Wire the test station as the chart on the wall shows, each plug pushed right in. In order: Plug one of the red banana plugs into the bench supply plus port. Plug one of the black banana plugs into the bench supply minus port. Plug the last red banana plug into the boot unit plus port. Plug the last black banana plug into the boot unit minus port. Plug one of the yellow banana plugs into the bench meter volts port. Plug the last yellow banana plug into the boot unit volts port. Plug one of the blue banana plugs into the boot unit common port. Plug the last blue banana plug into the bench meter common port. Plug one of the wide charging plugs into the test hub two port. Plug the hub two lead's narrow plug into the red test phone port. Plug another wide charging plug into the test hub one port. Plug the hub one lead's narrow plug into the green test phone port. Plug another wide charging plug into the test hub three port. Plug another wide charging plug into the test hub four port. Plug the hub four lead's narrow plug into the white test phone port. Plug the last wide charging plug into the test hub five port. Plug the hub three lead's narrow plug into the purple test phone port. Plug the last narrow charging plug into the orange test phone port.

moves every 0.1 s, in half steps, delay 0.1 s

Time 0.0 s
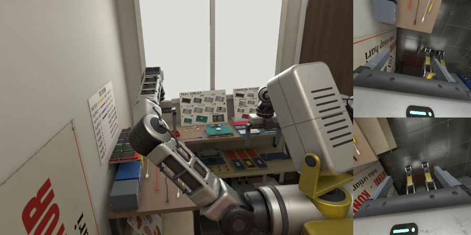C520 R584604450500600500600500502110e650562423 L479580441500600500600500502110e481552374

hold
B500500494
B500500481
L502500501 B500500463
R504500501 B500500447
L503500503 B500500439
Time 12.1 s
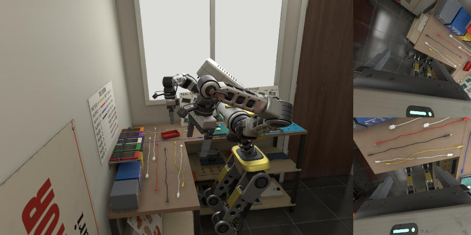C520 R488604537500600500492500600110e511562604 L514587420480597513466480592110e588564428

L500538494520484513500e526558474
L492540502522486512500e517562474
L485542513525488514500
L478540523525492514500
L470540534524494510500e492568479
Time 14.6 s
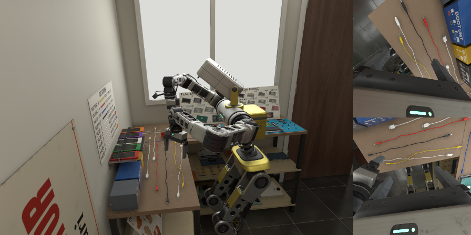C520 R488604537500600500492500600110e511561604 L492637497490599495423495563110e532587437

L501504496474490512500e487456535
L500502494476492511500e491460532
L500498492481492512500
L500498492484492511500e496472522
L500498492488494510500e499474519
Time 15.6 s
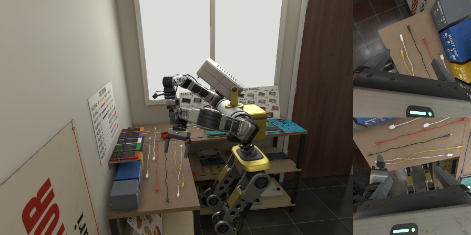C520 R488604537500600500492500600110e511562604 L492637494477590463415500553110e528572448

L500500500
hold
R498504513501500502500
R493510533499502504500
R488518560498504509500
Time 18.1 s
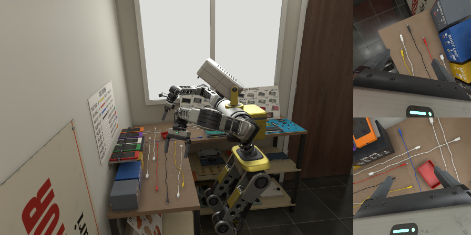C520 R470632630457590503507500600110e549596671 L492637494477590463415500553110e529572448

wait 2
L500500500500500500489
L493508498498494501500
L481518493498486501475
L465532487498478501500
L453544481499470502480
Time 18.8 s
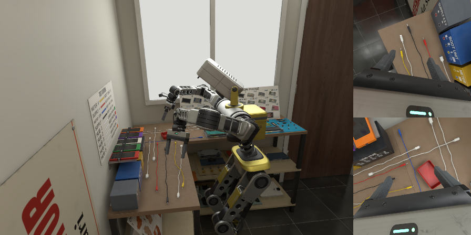C520 R470632630457590503507500600110e550596671 L490639494479590462413500549079e527573449

L448552478499464502500
L446552478496462501479
L444552479496464501500e468528534
L446554478496464501483
L448560480497464503500
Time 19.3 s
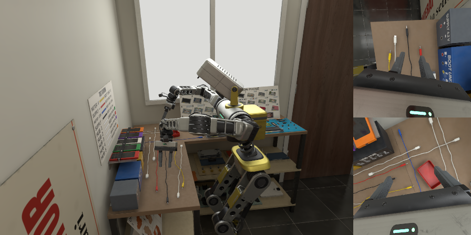C520 R470632630457590503507500600110e549596671 L476652488492589454402501519038e519581456

L451570481499466502500
L463570486498476501500
L479560494498488501500
L493540498
L498518499501500502497
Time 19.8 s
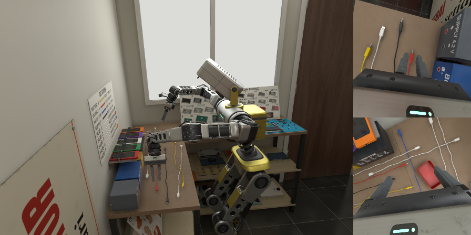C520 R469632630457590503507500600110e549596671 L465669484503587452400500494021e512594464

hold
hold
hold
hold
L501516502500498500500
L499534502502496499500
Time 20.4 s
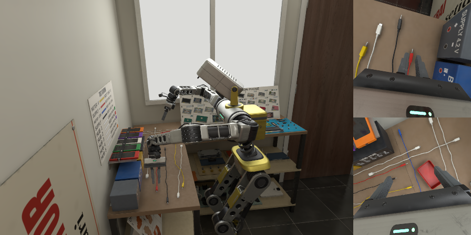C520 R470632630457590503507500600110e549596671 L465671484503588452400499493018e512595464

L499540502
L499534502e493516512
L500520500
hold
L500500500
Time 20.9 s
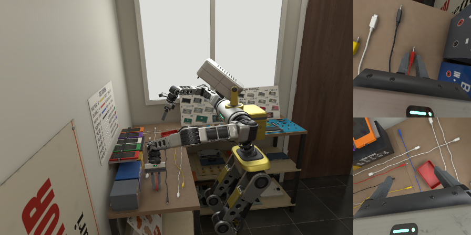C520 R470632630457590503507500600110e549596671 L465679484504588452400500492018e510599466

L500500500500500500482
hold
hold
hold
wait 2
L500478500
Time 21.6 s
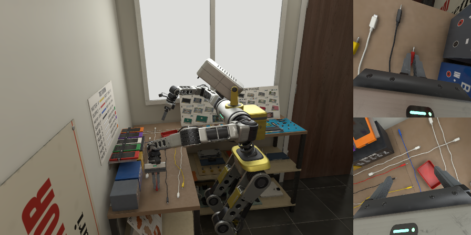C520 R470632630457590503507500600110e549596671 L465679484504588452400500492009e511599466

L499454498500502500500
L500444494500512500500
L500452487500524500500
L499472482500530500500
L498490480500534500500
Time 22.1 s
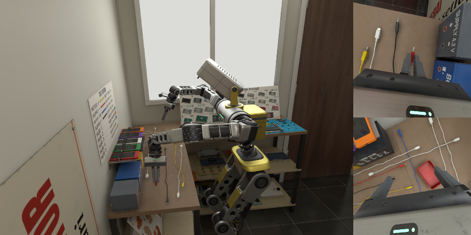C520 R470632630457590503507500600110e549596671 L465668482498588453400499504009e513593462

L498498480498536499500e515482475
L498500480498536501500
L499500482500536500500
L501502481502536499500
L499500482500534500500
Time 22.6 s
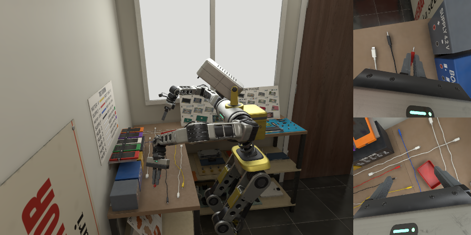C520 R470632630457590503507500600110e549596671 L465668477482588455407500536009e517589454

L498498480500534500500
L498500480500536500500
L501502481500536500500
L501500481500536500500e530512460
L499498482500536500500e532514459
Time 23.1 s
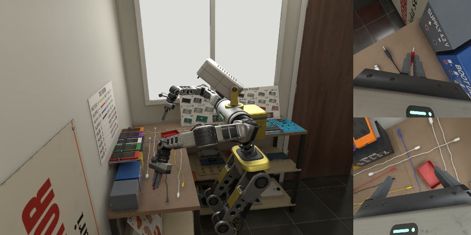C520 R470632630457590503507500600110e550596671 L464668472469588464424500565009e524589444

L499500482500536500500e534508461
L501500481500534500500
L501500481500534500500
L501500483500536500500e537520464
L501500481500536500500
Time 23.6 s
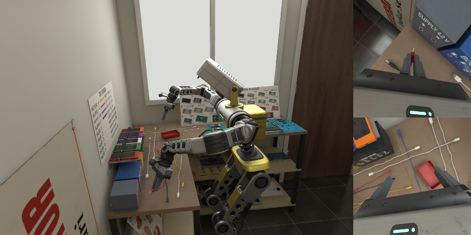C520 R470632630457590503507500600110e549596671 L464668467459588476449500586009e533591435

L501500481500536500500
L499500482500536500500
L497502482500534500500
L482506480500532500500
L466510483500530500500
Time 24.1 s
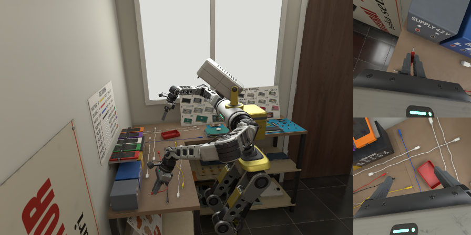C520 R470632630457590503507500600110e550596671 L464668462453588490480500598009e543595427

L457514488500520500500
L457512494
L472508498501502502500
hold
hold
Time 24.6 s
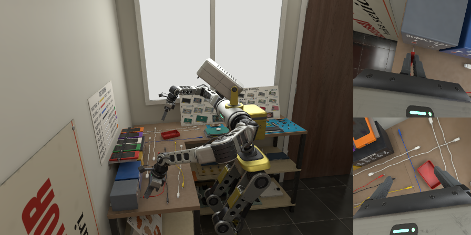C520 R469632630457590503507500600110e549596671 L455671460452588496492500600009e540596429

hold
L493500498498502499500e493490506
L488500495
L484498496
L487500498
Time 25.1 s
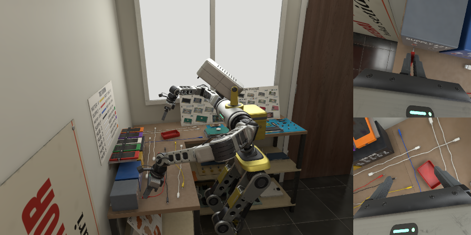C520 R470632630457590503507500600110e549596671 L453671459452588496493501600009e539595429

L483500499
L477500499
L472498498
L470498498501500502500
L472498498
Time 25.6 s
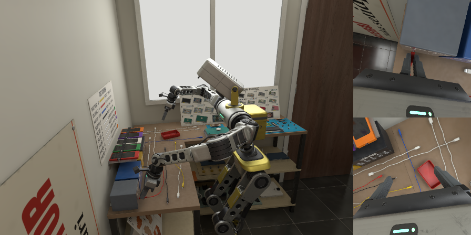C520 R470632630457590503507500600110e549596671 L450671459454589496493500600009e535596432

L483498499
L491498498
L498498499
L500498500
hold
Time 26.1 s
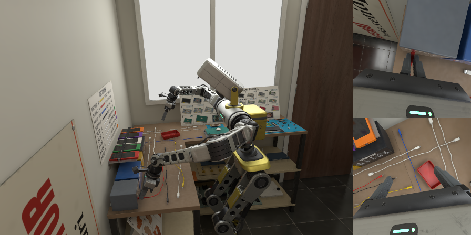C520 R470632630457590503507500600110e549596671 L449671459453588496493500600009e535596432

hold
L498498501501500502512
hold
hold
hold
L504498499
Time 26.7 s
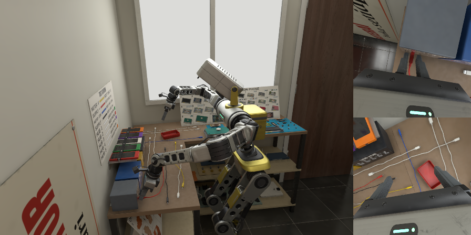C520 R470632630457590503507500600110e549596671 L449671459452588497493500600021e535596432

L515482500
L528466502500498500500
L534466503500486500500
L532476503500474500500
L527488500499468498500e502484501
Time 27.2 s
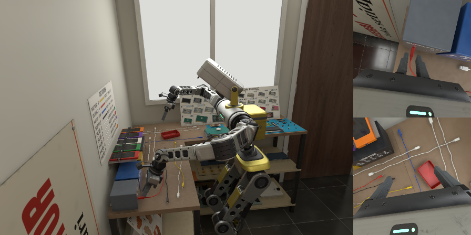C520 R470632630457590503507500600110e549596671 L454666459452588495489500599021e540594429

L523496501499464498500e492484509
L521500502500462500500
L521502502500462500500
L521502500500462500500
L519500501500462500500
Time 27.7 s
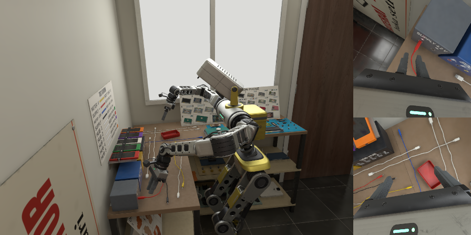C520 R470632630457590503507500600110e549596671 L460664459457588479457500590021e539591430

L521500502500462500500
L521502502500464500500
L521502502500464500500e484492515
L521502502500462500500
L521500502500462500500
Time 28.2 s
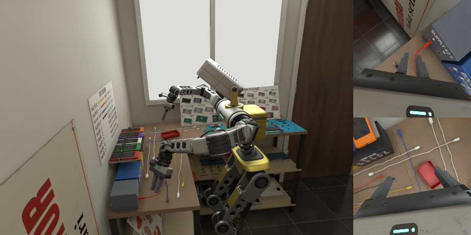C520 R470632630457590503507500600110e549596671 L466664460466588466429500570021e535591433

L521500502499462498500
L521500502499462498500
L521500502500462500500
L524500503500464500500
L524502503500464500500
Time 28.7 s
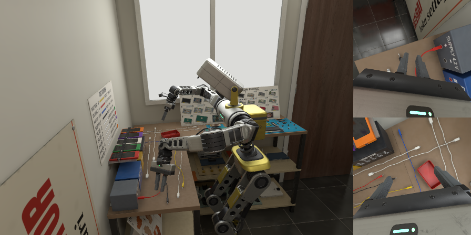C520 R470632630457590503507500600110e549596671 L472664460480588456409500541021e530591437

L522502504500462500500e487496514
L522502504500462500500
L521506502500464500500
L521516502500466500500
L515532502500476500500
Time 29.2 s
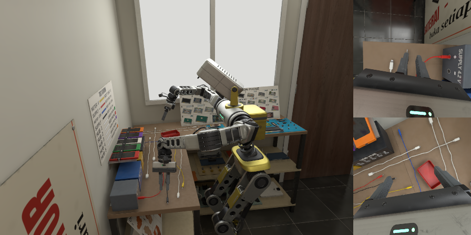C520 R470632630457590503507500600110e549597671 L478665461496588452400500508021e527591440

L509540502500486500500
L502528501
L500510500
hold
hold
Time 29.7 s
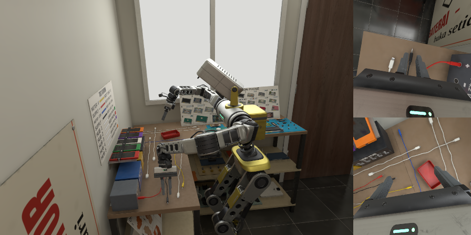C520 R470632630457590503507500600110e549596671 L480672462502587452400500495021e525595441

L500518500502494499500
L502534499502490499500
L502540499
L500532500500498500500e489510512
L500520500e492504509
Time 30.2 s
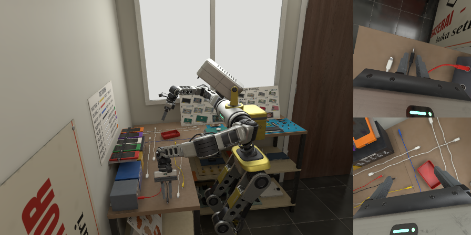C520 R470632630457590503507500600110e549597671 L480678462505588453400500490021e524598442

hold
hold
L500500500500500500479
hold
hold
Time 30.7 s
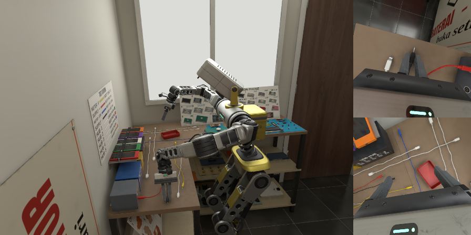C520 R470632630457590503507500600110e549596671 L480680462505588452400500490009e524599443

hold
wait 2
L500476500
L498452501500502500500
L495438504500512500500
L491440505500522500500
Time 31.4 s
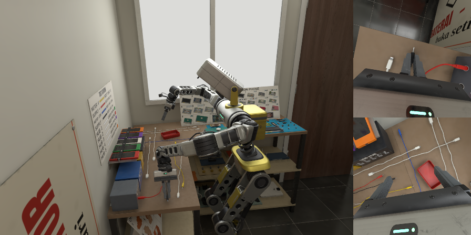C520 R470632630457590503507500600110e549596671 L480675462504588452400500491009e525596442

L488452503500530500500
L487470506500534500500
L485480506500536500500e509482495
L485482506500536500500
L486482508500536500500
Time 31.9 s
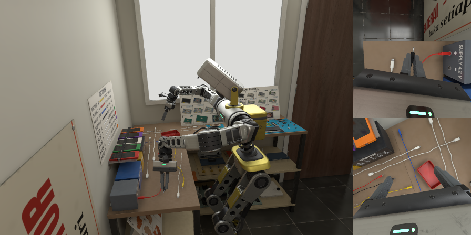C520 R470632630457590503507500600110e549596671 L477664463491588453402500518009e528590440

L486484508500536500500
L486488508500536500500
L485490506500536500500
L486492508500536500500
L486494508500536500500
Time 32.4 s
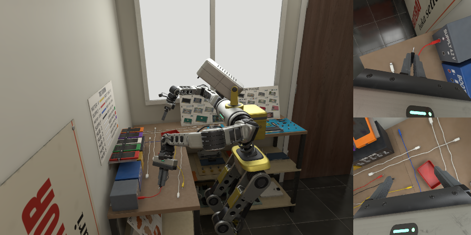C520 R470632630457590503507500600110e549596671 L473660465477588459413500550009e531589437

L486496508501536502500e514494490
L486500508501536502500
L488504508500536500500
L488508508500536500500
L488510508500536500500
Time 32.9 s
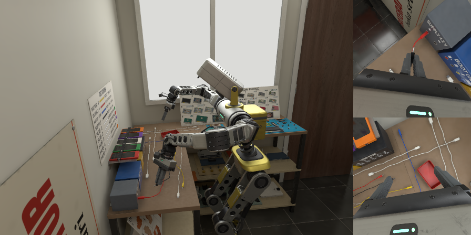C520 R470632630457590503507500600110e550596671 L469659467464588469435500576009e535588434

L488514510500536500500
L488518510500536500500
L486522508500536500500
L486522508500536500500e507506494
L484522509500536500500
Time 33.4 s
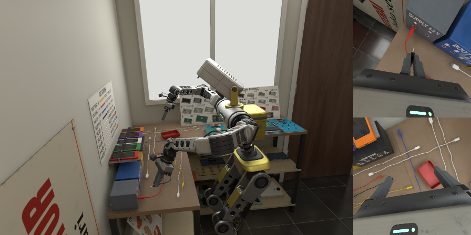C520 R470632630457590503507500600110e550596671 L466663470455588482464500593009e538591431

L471524508500534500500
L460528505500530500500
L452524501501520502500
L456518498501510502500
L473510500
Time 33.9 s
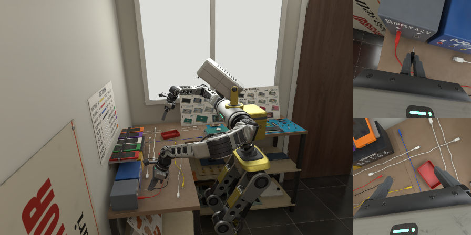C520 R470632630457590503507500600110e550596671 L457670471452588495491500600009e535594432

hold
L500500500
hold
L498500499
L494500500501500498500
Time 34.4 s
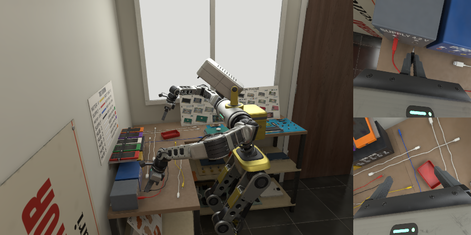C520 R470632630457590503507500600110e549596671 L454672471452587496492500600009e533595433

L487500500
L485500498
L485500500
L483498499
L479498498e484496515
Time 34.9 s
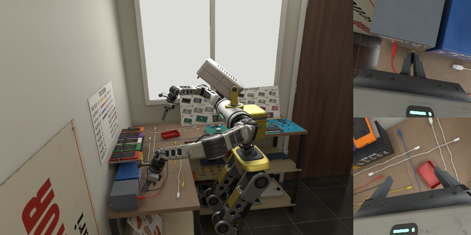C520 R470632630457590503507500600110e549596671 L450672471453588497493500600009e532596435

L472498498
L470498498
L472498498499500504500
L483498499
L491498498
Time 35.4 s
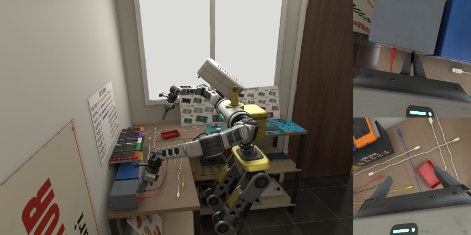C520 R470632630457590503507500600110e550596671 L448672471455589497492500600009e529595438

L498498501
L500498500
hold
hold
L498498501501500502512
hold
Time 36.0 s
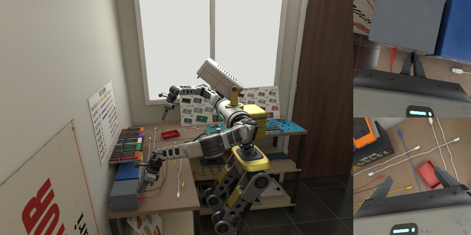C520 R470632630457590503507500600110e549596671 L448672471453588496492500600009e530595437

L500498500500500500500
hold
L502498499
L515484500
L527468507500502500500
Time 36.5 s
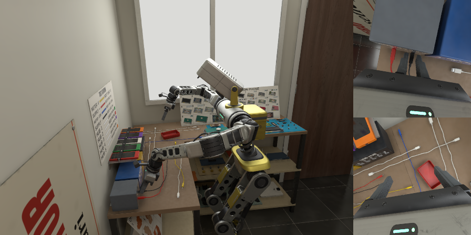C520 R470632630457590503507500600110e550596671 L448671471453588497493500600021e530595437

L528462531500512500500
L524470560500522500500
L515482581500530500500e486484517
L509490589500534500500e476486526
L506494592500536500500e473492529
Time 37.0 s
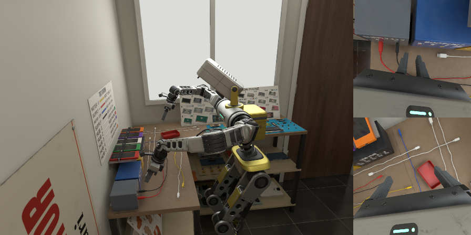C520 R470632630457590503507500600110e550596671 L454663484452588505510500599021e532591436

L507496594500538500500
L506496592500538500500
L506496592500536500500
L506496592500536500500e468500541
L509498593502536499500e469502543
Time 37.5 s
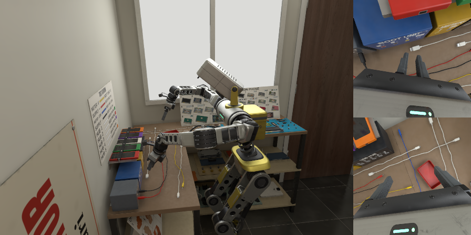C520 R470632630457590503507500600110e549596671 L455662509457588520543500590021e524591444

L508498591502536499500e469506544
L508498591500536500500e468510549
L508496591500536500500e471508550
L508498591500536500500e472514552
L508498591500536500500e473516556
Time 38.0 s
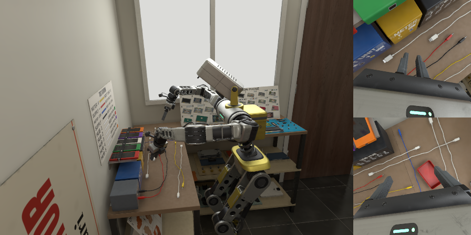C520 R470632630457590503507500600110e549596671 L457661534467588533570500571021e515592457

L508498591500536500500e475520557
L508496591502536501500e478522559
L508498591502536501500e479524564
L508498591500536500500e482520574
Re502494499 L509502589500536500500
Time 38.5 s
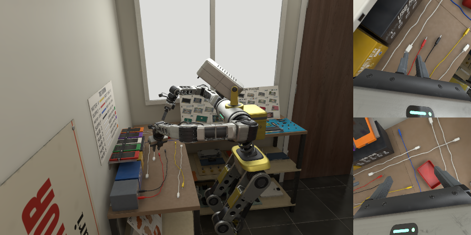C520 R470632630457590503507500600110e549596671 L459661559480588543590499544021e509597473

L507518581500534500500
L506538569501528502500
L504550543501516502500
L501548516501506502500
L501530502
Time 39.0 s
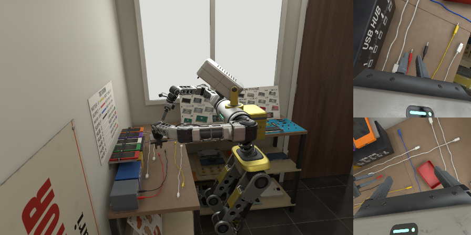C520 R470632630457590503507500600110e550596671 L461669576490588547598500521021e506607491

L500510500
L500500500500500500500
hold
hold
L499516498
L499534498
